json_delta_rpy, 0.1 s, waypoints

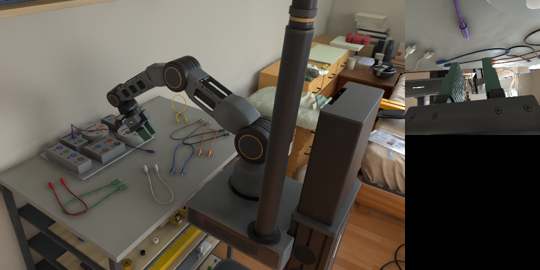R 545 -44 82, -53 -23 -81, 39 -92 0, 31. Base. Camera -283 806 772, 48 -72 -50, -82 -58 4

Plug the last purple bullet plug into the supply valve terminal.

{"arm": {"position": {"x": 5.5, "y": 10.6, "z": -5.6}, "rotation": {"roll": -1.9, "pitch": 3.8, "yaw": 5.0}}, "base": {"forward": 0.5, "left": 0.0, "turn_left": 0.0}}
